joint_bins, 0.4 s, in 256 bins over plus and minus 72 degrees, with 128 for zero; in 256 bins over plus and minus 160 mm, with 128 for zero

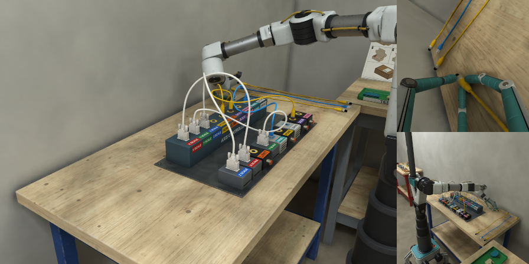R joints 85 23 -110 46 -132 84 111, 746 -429 20, 20 -78 -59, -15 57 -81, 17, tips 0 -19 200, 11 4 201, -12 5 201. Torso joints 373. Base. Camera -16 906 532, 52 -75 -41, -82 -57 0

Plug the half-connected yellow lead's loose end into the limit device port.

133 132 130 133 132 130 124 2 128 128 128 128 128 128 128 128 128 128 128 128 128
